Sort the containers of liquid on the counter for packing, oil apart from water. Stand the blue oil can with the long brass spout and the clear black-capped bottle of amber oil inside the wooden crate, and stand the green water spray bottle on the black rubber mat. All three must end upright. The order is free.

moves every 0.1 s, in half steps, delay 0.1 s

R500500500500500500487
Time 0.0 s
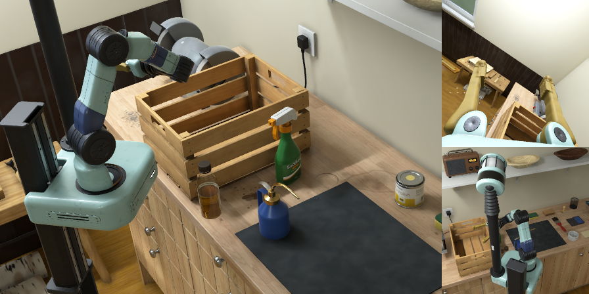C534 R412703663427507568565476572100e421669600

R504512498494500494500
R510530494487498486500
R521554487478498474500
R534578480468500463500
R548590472462500458500
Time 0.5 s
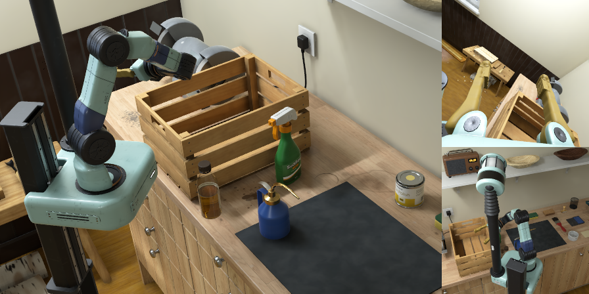C534 R415711662428525565561477576087e422669599

R558590467459500456500
R567586463459502456500
R572580458460504457500
R575574453462504458500
R580568449464504459500
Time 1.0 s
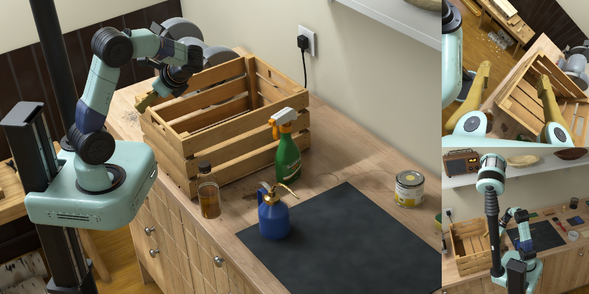C534 R432734652447569549554483582087e424669599

R584562446466504460500
R586556446466504460500
R588550442466504460500
R589544440467502461500
R589540440467502461500
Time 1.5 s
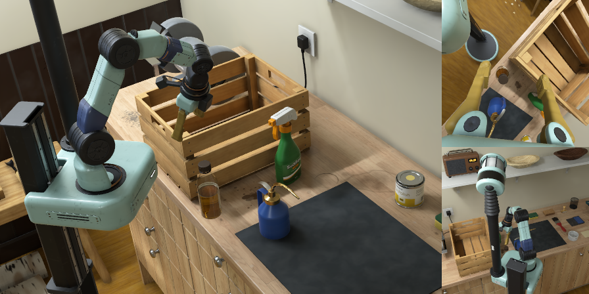C534 R454749637478594525552490585087e427671600

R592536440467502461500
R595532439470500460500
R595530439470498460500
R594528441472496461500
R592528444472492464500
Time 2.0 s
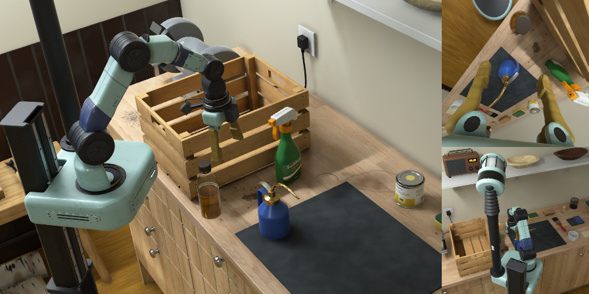C534 R479758621511599498549496587087e432674602

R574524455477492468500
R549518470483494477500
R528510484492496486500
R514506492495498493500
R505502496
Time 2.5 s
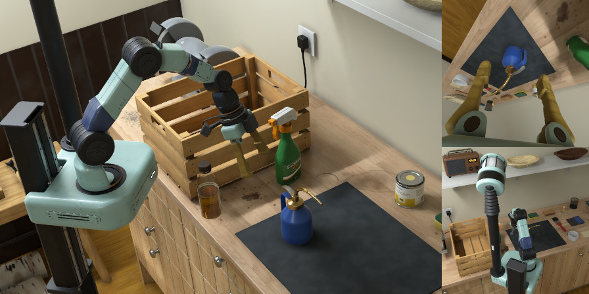C534 R493764613531594485544500590087e437679603

hold
hold
R518504492500502500500
R538508482498506499500
R563514474499510497500
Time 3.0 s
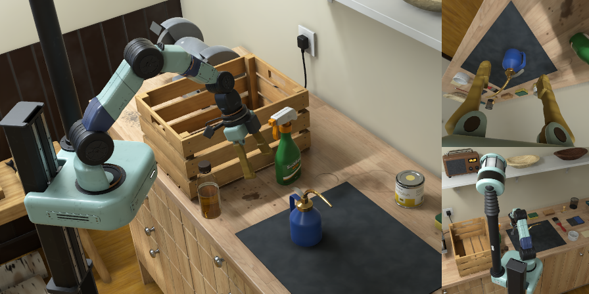C534 R496764611531594484545500589087e439680603

R578518468500510496500
R565518470499508497500
R542516478499506497500
R523510488
R510506494
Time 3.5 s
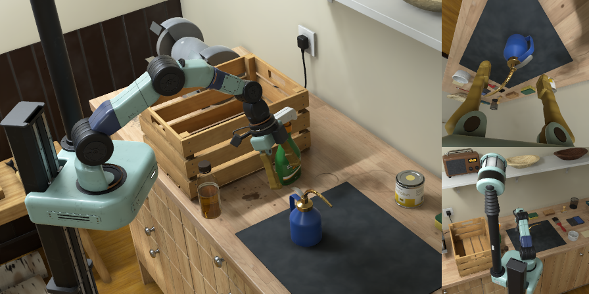C534 R511769605531593481551500586087e448690602

R504502498
hold
hold
hold
R508514493
R519532488
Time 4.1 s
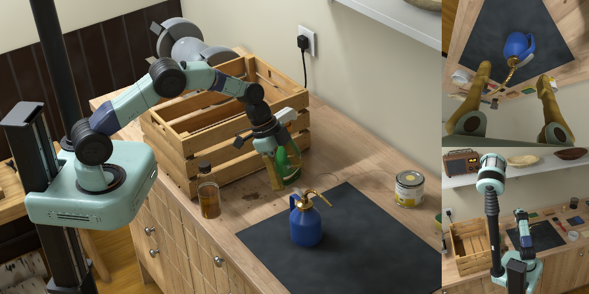C534 R513770604532593481551500586087e450693602

R531554483
R540566479
R533562482
R521548487499500497469
R512532491
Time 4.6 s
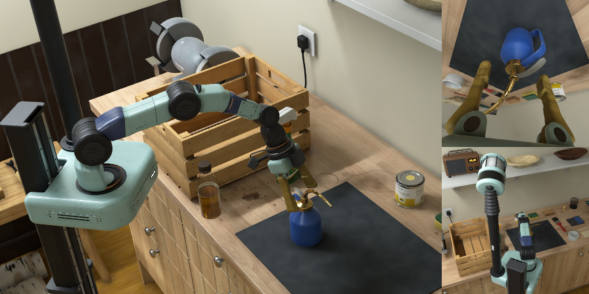C534 R520784600531593481551500586087e456706600

R507520495
R505510499
hold
hold
R498500499500500500460
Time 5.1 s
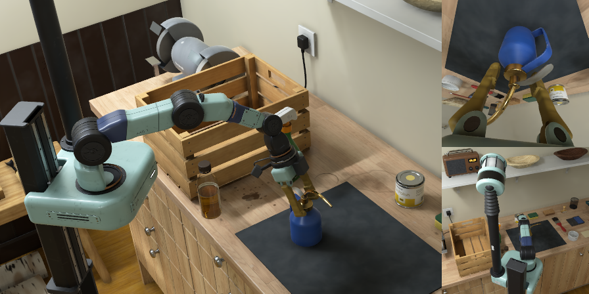C534 R521788599533593481551500586056e457712600

R498500499500500500460
R500500500500500500460
R500500500500500500490
R500498500500500500490
R500490500500500500490
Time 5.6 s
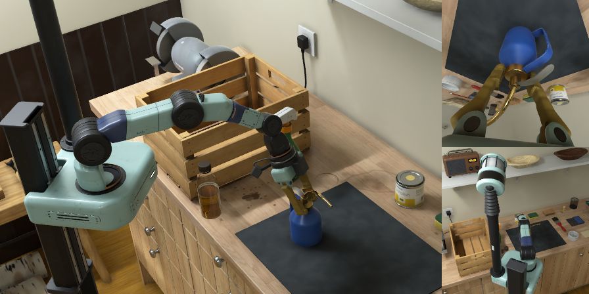C534 R521788599533593481551500586039e457712600

R500478500
R500452500
R498432499
R498434499
R498450499
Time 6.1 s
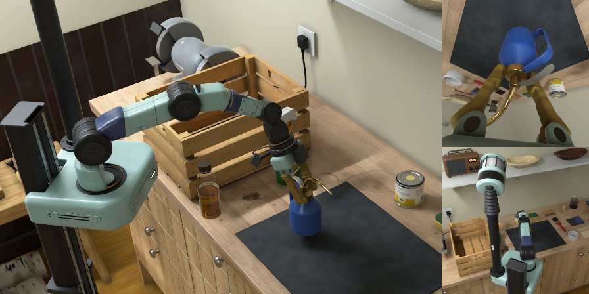C534 R522777599532593481551500586039e456706599

R500472500
hold
hold
hold
R488482514500494500500
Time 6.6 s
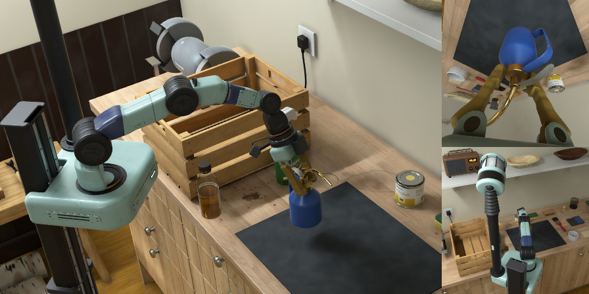C534 R522773599532593481551500586039e455702599

R477464533500486500500
R464444551500476500500
R454434564500470500500
R447428569500466500500
R447428569499466502500
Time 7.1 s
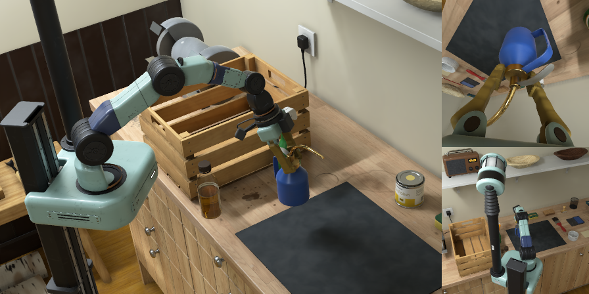C534 R514761611536592487534500594039e449691602

R445428568501464503500
R445430568502462501500
R444432569502462501500
R444432569500462500500
R443434571500462500500
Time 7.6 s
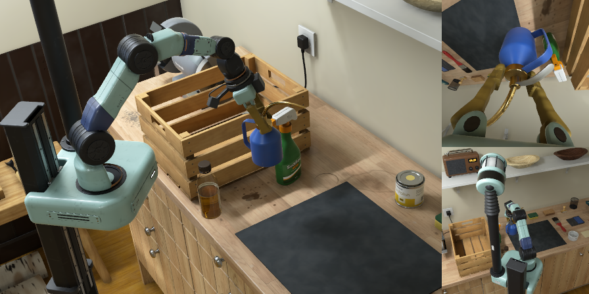C534 R500743629538593499502500600039e435677604

R442438573502462501500
R442442577502464501500
R441446579502464501500
R441452584500464500500
R440462588500466500500
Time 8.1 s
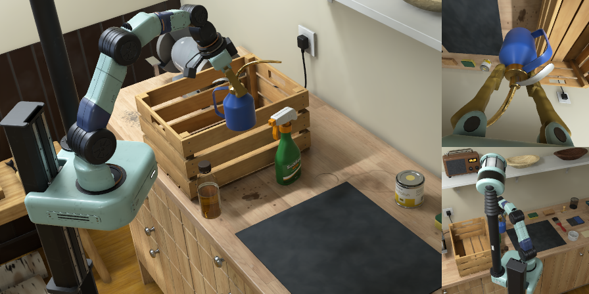C534 R485728649536593511469500595039e426673607

R440478593502466501500
R441494595502466501500
R443514592502464501500
R445532588502462501500
R450552580502462501500
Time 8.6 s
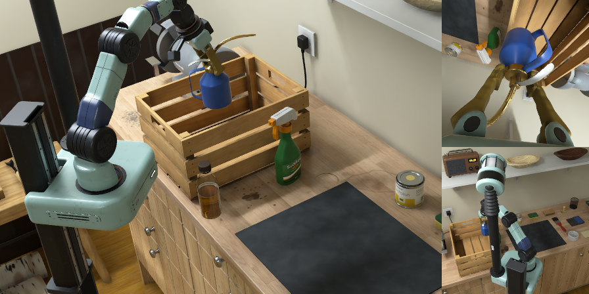C534 R470727673531593521442501581039e424677617

R452566572502462501500
R458578561502462501500
R462584554502462501500
R465590549502462501500
R467592546500464500500
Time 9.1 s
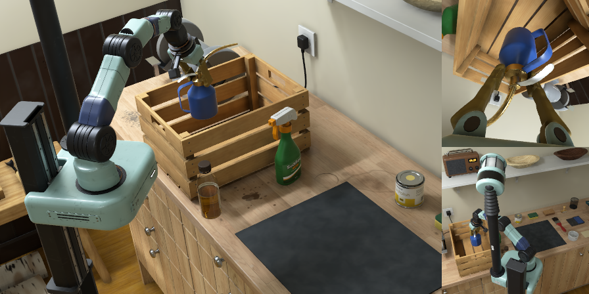C534 R459747691521593531418500557039e423685626

R470594540500464500500
R474596538502466501500
R477598533502468501500
R480594528501472498500
R486580517501482498500
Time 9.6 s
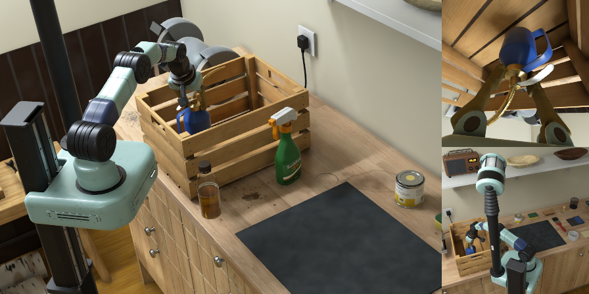C534 R452773701511593535404500529039e425701635

R491562508502490501500
R496540502
R498526499500498500535
R499514497
hold
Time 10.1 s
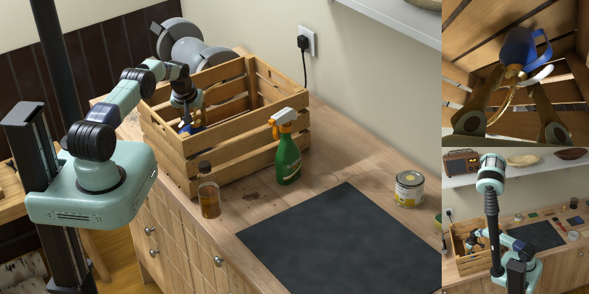C534 R450786703508593537403500523039e426714638

hold
hold
hold
hold
hold
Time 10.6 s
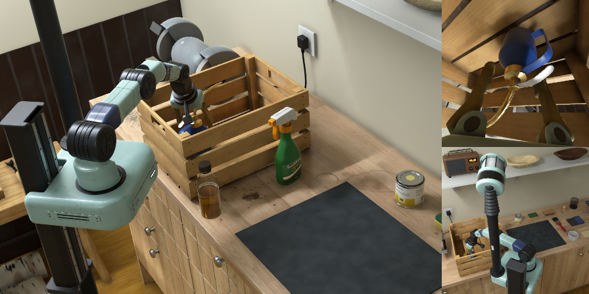C534 R450786703508593536403500523074e426714638

hold
R499488497
R500472493
R498446480
R493424468
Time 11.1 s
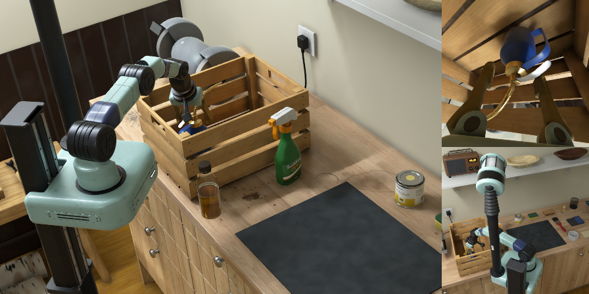C534 R450780701509593537403500523074e426707636

R493410459
R496406451
R504414440496498500500
R516426428494498499504
R524442414491498500500
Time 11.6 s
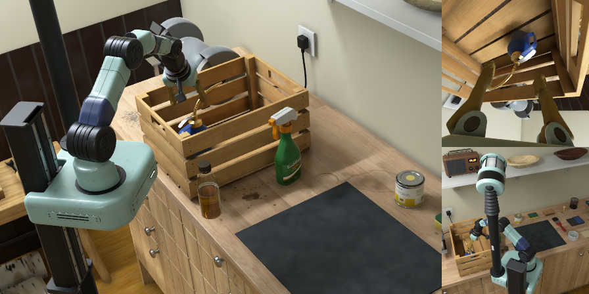C534 R450760689509593536402501522074e424687627

R524454405490496501500
R522464397490496501500
R518474395490498501500
R515484393489498503500
R513492392491500504500
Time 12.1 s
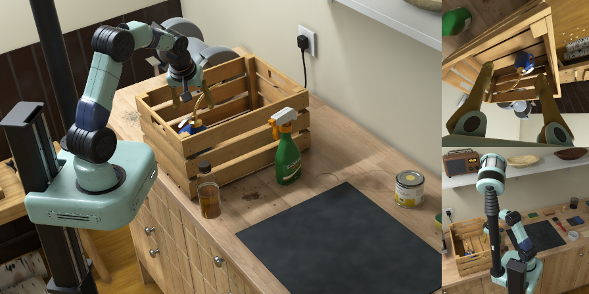C534 R456749661507595530402501519078e422672608

R511502391494502503500
R509510392496504502500
R506516393499506502500
R505518399499506502500
R502516423498506499500
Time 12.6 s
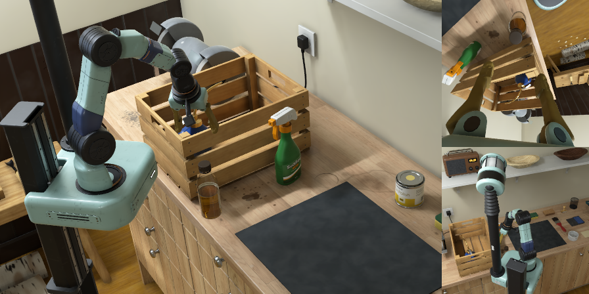C534 R458751633506595529403499523078e417667595

R502512448498506499500
R501510470
R501506487
R501502494
hold
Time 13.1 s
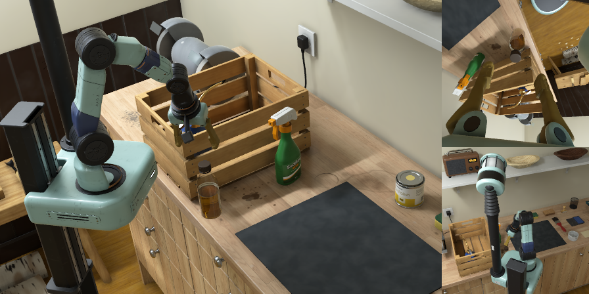C534 R458753626507595529403500525078e416666593

hold
hold
R501520505
R502544513
R504568521
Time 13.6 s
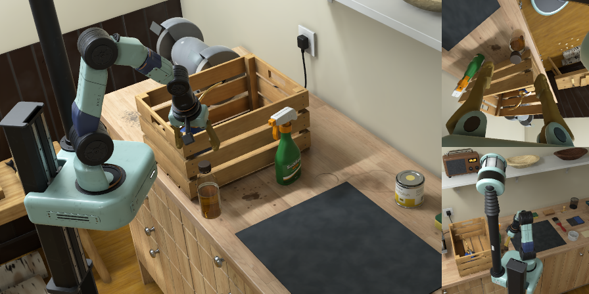C534 R458757627507596529403500525078e420667594

R507582525
R506578522501502498500
R504560516501502498469
R503540511
R501526505
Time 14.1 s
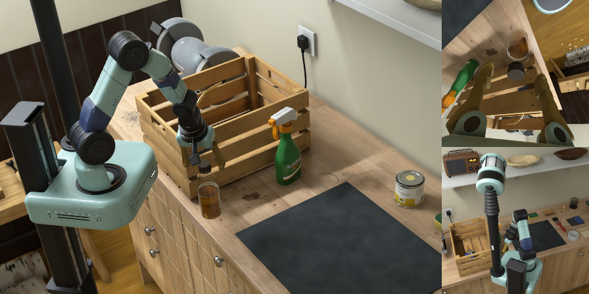C534 R460774632507596528403500526078e431674602

R501512503
R500504500
hold
R500500500500500500460
R500498500500500500460
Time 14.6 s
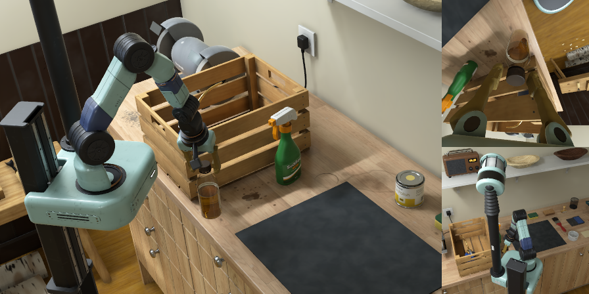C534 R460777633508595529403500526032e434676604

R500498500500500500468
hold
hold
R498490499
R498478499
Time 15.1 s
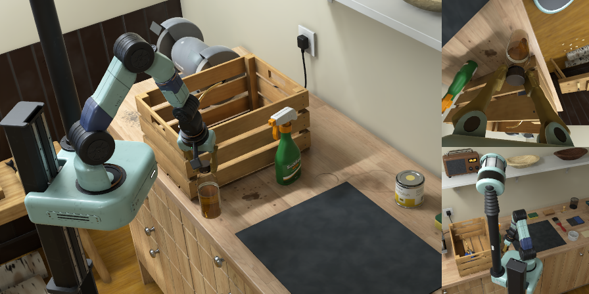C534 R460777633508596529403500526030e434676604

R500456500
R500436500
R499436497
R499452497
R501476498
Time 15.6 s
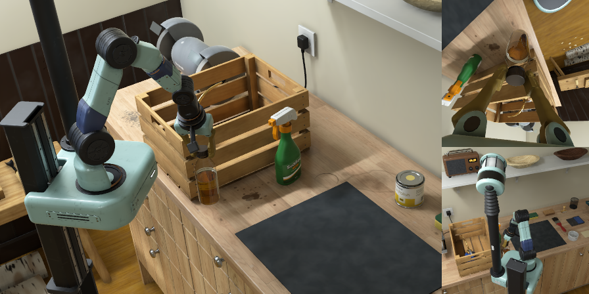C534 R460764632508596529403500526030e426670599

R500492500
R500498500
hold
hold
R504476500500502500500
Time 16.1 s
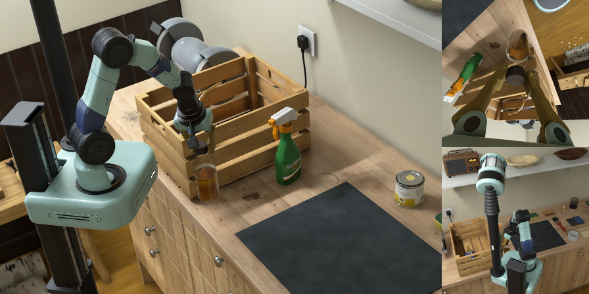C534 R460762632508596529403500526030e424669598

R513452501500504500500
R519424499500508500500
R521406500500512500500
R518396501501516498500
R513394505501518498500
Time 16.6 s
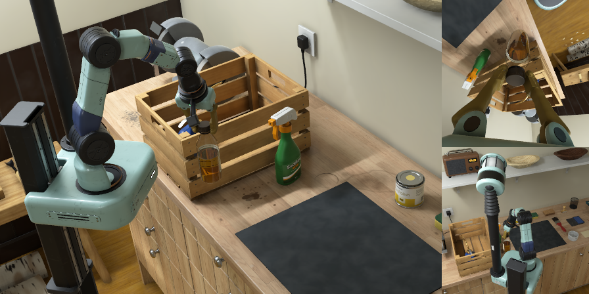C534 R464741633510596528406500534030e416666594

R508394514500520500500
R505398528500522500500
R498410547502522501500
R493424565502522501500
R486446584502520501500
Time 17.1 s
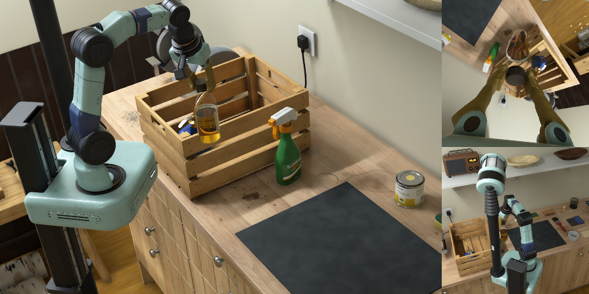C534 R465718639515596525414501551030e415666594

R478468598503516499500
R471492603503512499500
R465512602504508500500
R461538593
R462560579503496502500
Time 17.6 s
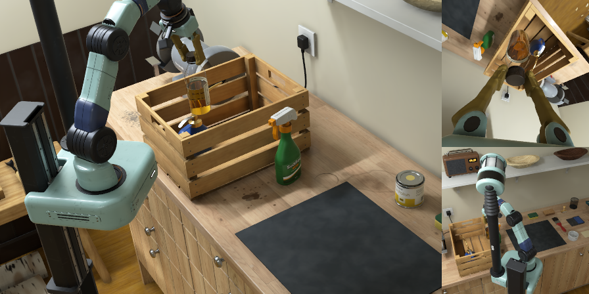C534 R458716667519596522421501562030e420673612

R467580557502490501500
R478594538502486501500
R485604522502484501500
R492608509502482501500
R497608501502482501500
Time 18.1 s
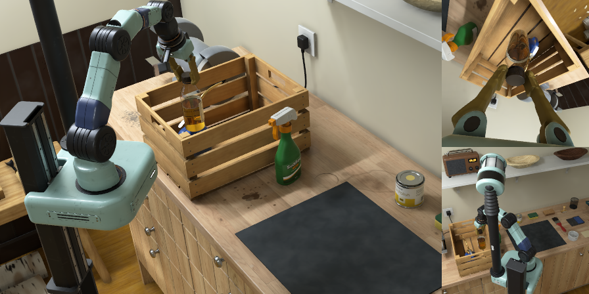C534 R453741676516595525415500552030e420676617

R500608496500482500500
R501606494500482500500
R501600494500484500500
R501584494500490500500
R500564496
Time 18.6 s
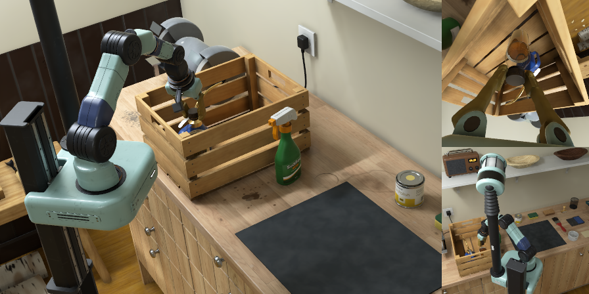C534 R453765676512595527408500540030e424681622

R498542496500498500500
R498528496500498500535
R499514497
hold
hold
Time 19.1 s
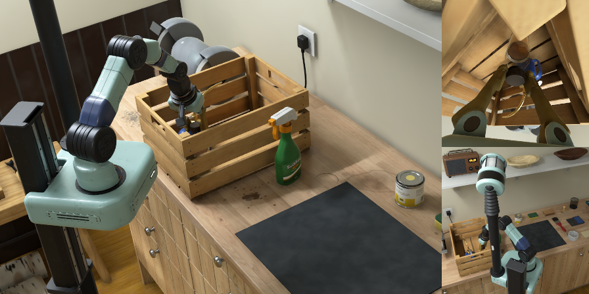C534 R453774675512595528408500539030e426686625

hold
hold
hold
hold
hold
